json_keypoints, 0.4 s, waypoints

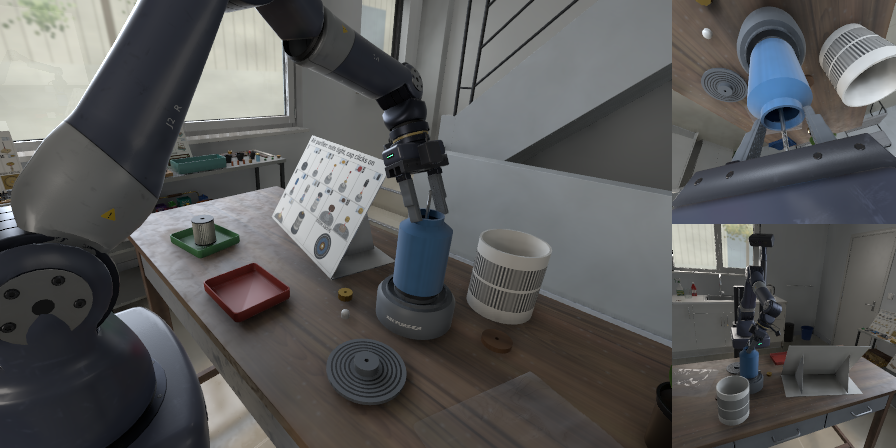R 585 -55 226, -5 -47 -88, 99 -10 -1, 57. Base. Camera 104 -372 438, 59 70 -40, 77 -64 3
{"arm": {"points": [591.1, 1.5, 331.1, 546.5, -51.4, 225.8, 623.0, -59.2, 225.4]}, "base": [0.0, 0.0, 0.000]}

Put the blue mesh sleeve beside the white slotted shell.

{"arm": {"points": [590.1, 2.1, 490.4, 548.8, -51.2, 385.0, 618.9, -58.3, 384.7]}, "base": [0.1, 0.0, 0.000]}
